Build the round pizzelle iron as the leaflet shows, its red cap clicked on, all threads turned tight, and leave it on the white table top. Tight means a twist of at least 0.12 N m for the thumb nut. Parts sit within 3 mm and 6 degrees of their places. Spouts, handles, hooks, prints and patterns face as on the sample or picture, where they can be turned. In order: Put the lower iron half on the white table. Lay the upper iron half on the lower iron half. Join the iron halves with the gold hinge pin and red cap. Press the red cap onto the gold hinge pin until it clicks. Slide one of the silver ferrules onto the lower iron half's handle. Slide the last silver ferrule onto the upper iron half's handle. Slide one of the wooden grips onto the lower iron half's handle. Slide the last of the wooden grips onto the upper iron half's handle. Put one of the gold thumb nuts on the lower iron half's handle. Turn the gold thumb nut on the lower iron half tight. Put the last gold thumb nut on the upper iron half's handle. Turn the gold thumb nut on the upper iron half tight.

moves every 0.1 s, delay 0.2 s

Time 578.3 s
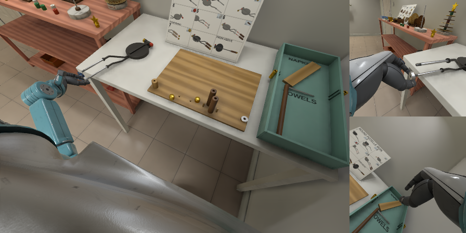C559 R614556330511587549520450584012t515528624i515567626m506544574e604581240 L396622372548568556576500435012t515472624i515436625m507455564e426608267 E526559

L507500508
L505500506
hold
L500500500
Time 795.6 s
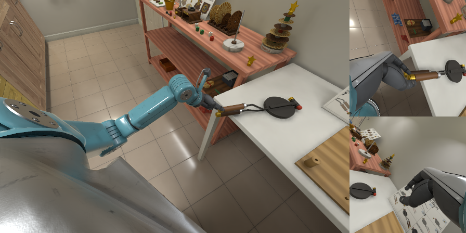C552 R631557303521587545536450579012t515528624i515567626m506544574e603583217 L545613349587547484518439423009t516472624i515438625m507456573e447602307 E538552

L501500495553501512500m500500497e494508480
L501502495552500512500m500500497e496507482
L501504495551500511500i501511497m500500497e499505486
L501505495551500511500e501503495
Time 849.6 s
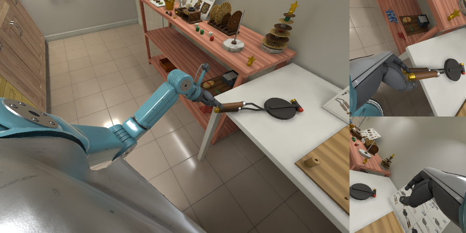C552 R631557303521587545536450579012t515528624i515567626m506544574e603583217 L546613353586541470510429430017t515476624i515430625m507457574e455603304 E538552

Lt500496500i500505500
Lt500498500i500505500
L500500500i500502500
Lt501484495i502515495m500500499
Lt503470488i505529487m500500497
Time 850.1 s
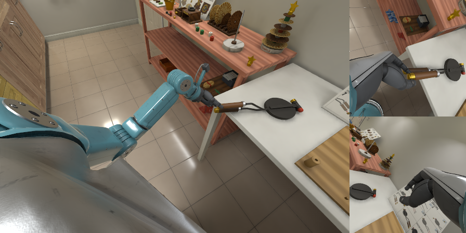C552 R631557303521587545536450579012t515528624i515567626m506544574e603583217 L545613353586541470510429430010t515472625i515436626m507457574e455603304 E538552

Lt505461481i508537480
Lm500500497
Lt505462481i506536480m500500497
Lm500500497
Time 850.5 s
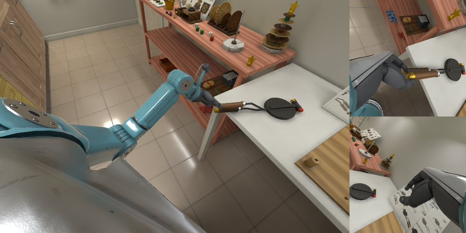C552 R631557303521587545536450579012t515528624i515567626m506544574e603583217 L546613353586541470510429430006t515469624i516438625m507457571e455603304 E538552

Lm500500497
hold
Lm500500497
L500499500501500500500
L500499500504500501500m500500497
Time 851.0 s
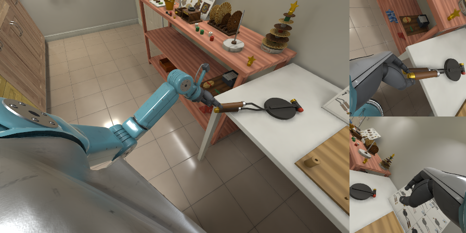C552 R631557303521587545536450579012t515528624i515567626m506544574e603583217 L546613353586541470510429430006t515468624i516438625m507456567e455603304 E538552

L500499500507500501500
L500499499509500501500
L500499499510501501500m500499499e493501499
L500499499511501501500
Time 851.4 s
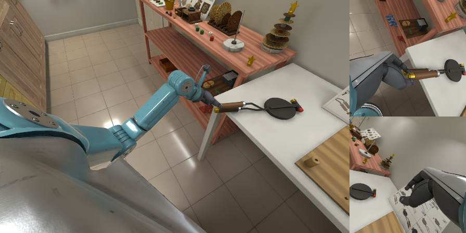C552 R631557303521587545536450579012t515528624i515567626m506544574e603583217 L546613353586544473511435425006t515468624i516438625m507456564e455603304 E538552

L500499499512500501500
L500499498514500502500
L500499498517500502500
L500499498518500502500
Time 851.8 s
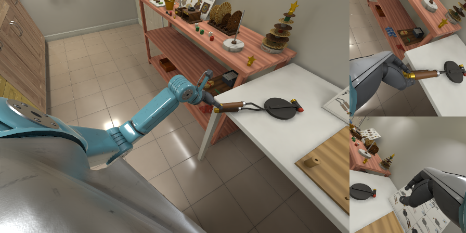C552 R631557303521587545536450579012t515528624i515567626m506544574e603583217 L546613353584550481511448415006t515468624i516438625m507455563e452604302 E538552

L500499498516500502500
L500499499511501501500
L500499499507501500500
L500499500506500500500
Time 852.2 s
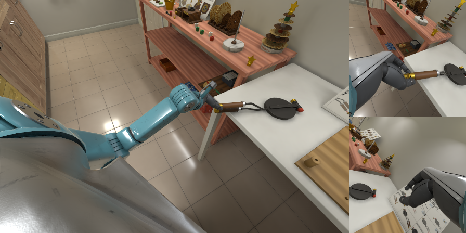C552 R631557303521587545536450579012t515528624i515567626m506544574e603583217 L546613353583556494512471405006t515468624i516438625m507455563e449606298 E538552

L500499499507500501500
L500499499507500501500
L500500499509500501500
L500499499514500501500
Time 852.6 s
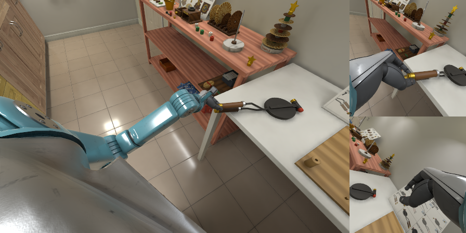C552 R631557303521587545536450579012t515528624i515567626m506544574e603583217 L546613352582557499513481403006t515468624i515438625m507455563e449607296 E538552

L500499498513500501500
L500500499507500501500
hold
hold
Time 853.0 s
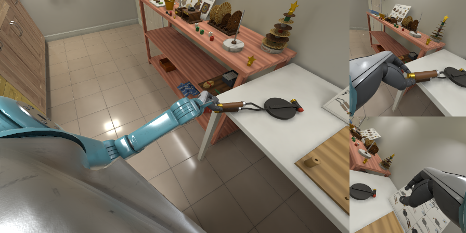C552 R631557303521587545536450579012t515528624i515567626m506544574e603583217 L546613352581558508513496401006t515468624i515438625m507455563e447608293 E538552

L500499499505500500500
L500499498509500501500
L500499498510500501500e496501496
L500499499509500501500
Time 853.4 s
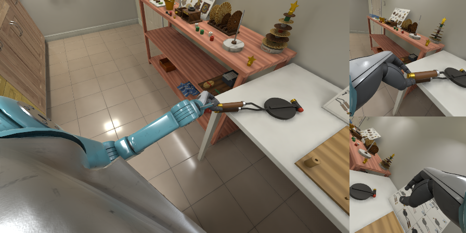C553 R631557303521587545536450579012t515528624i515567626m506544574e603583217 L546613352581558511513501401006t515468624i515438625m507455563e447608292 E538552

L500500500
L500500500502501500500
hold
hold
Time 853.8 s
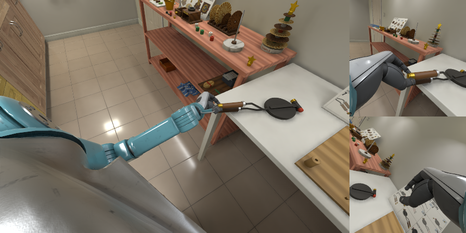C552 R631557303521587545536450579012t515528624i515567626m506544574e603583217 L546613352580558516513511401006t515468624i515438625m507455563e446609291 E538552

L500499499504500501500
L500499499507500501500
L500500499508500501500
L500500499507500501500
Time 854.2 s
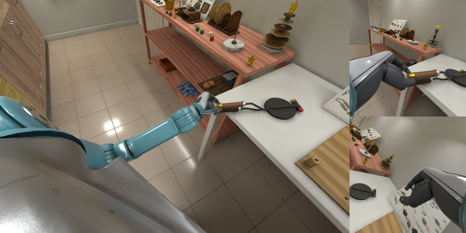C553 R631557303521587545536450579012t515528624i515567626m506544574e603583217 L546613352580558518512514402006t515468624i515438625m507455563e446609291 E538552

hold
hold
hold
Lt502480493i503520493
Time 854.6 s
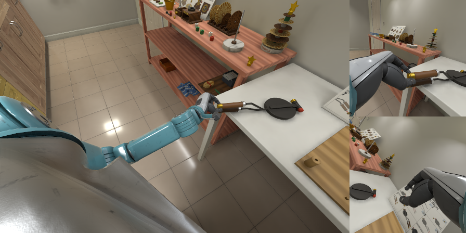C552 R631557303521587545536450579012t515528624i515567626m506544574e603583217 L546613352579557522512521403006t516468624i515438625m507455563e446609289 E538552

Lt500501500i500501500
Li500499500
Lt500501500i500499500
Lt500501500i500499500
Lt500502500i500498500
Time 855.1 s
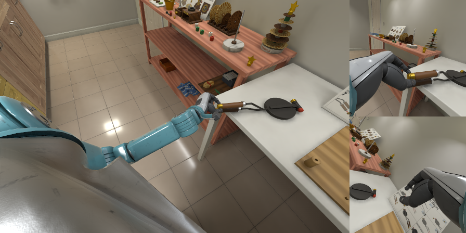C552 R631557303521587545536450579012t515528624i515567626m506544574e603583217 L546613352579557522512522403011t515471624i515436626m507455563e446609289 E538552

Lt500507500i500493500m500500503
Li500493500m500501504
Lt500504500i500496500m499500507
Lm499500506
Lt500499500i500501500m500500506
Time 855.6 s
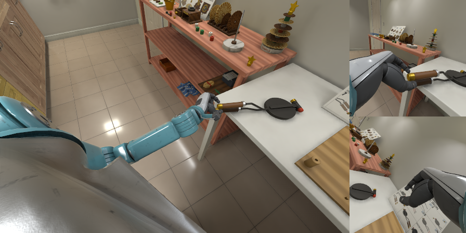C552 R631557303521587545536450579012t515528624i515567626m506544574e603583217 L546613352579557522512522403020t515477624i515429626m507456566e446609289 E538552

Lm500501504
Lm500500502
Lm500500502
hold
L500500501497500499500m500500501
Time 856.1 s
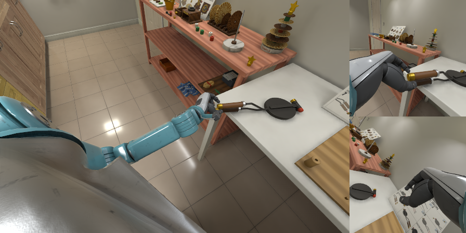C552 R631557303521587545536450579012t515528624i515567626m506544574e603583217 L546613352579557522512522403019t515477624i515429626m506457573e446609289 E538552

L500500503481499497500
L500500505463499495500
L500500505455500495500
L499501504455500495500e513488529
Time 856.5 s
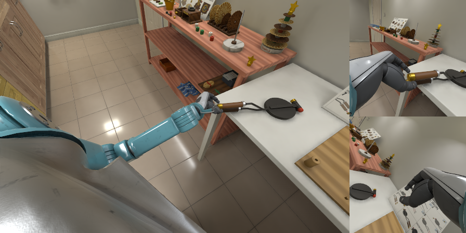C552 R631557303521587545536450579012t515528624i515567626m506544574e603583217 L546613353581558513513503401019t515477624i515429626m506457574e446609291 E538552

L499502503456500495500
L500502503459500495500
L501501501474501497500
L500500499490501499500
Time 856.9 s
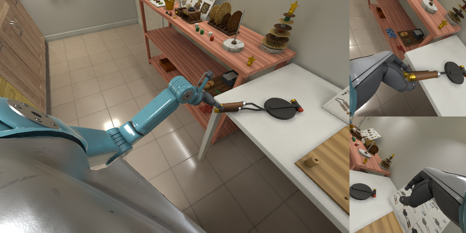C552 R631557303521587545536450579012t515528624i515567626m506544574e603583217 L546613353586545474511436424019t515477624i515429626m506457574e454603304 E538552

L500500499
hold
hold
hold
hold
